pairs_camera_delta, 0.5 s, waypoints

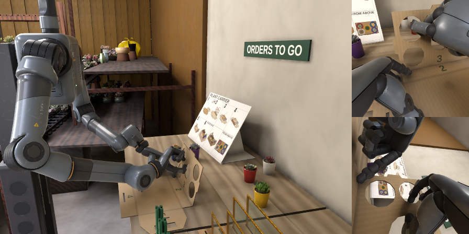R 41 178 1033, 92 22 34, -4 -79 61, 11, tips 17 27 109, 25 63 110, 6 45 63, -14 43 56. L -65 249 1099, 13 95 -29, -96 5 -29, 68, tips 18 11 122, 29 -103 124, 6 -44 67, -13 -42 60. Base. Camera 540, -1 -96 -26

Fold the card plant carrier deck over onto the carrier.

R: position x=-6 y=+1 z=-4 rotation rx=+0.5 ry=+0.5 rz=-1.7 grip=-11 thumb thumb_x=+4 thumb_y=+11 thumb_z=-4 index index_x=-1 index_y=-11 index_z=-5 middle middle_x=+0 middle_y=+0 middle_z=+0 ring ring_x=+0 ring_y=+0 ring_z=+0 | L: position x=-2 y=+9 z=+3 rotation rx=+0.7 ry=-0.7 rz=+1.0 grip=-2 thumb thumb_x=-1 thumb_y=-1 thumb_z=+1 index index_x=+0 index_y=+3 index_z=+1 middle middle_x=+0 middle_y=+0 middle_z=+4 ring ring_x=+0 ring_y=+1 ring_z=+4 | base forward=+0 left=+0 turn_left=+0.0
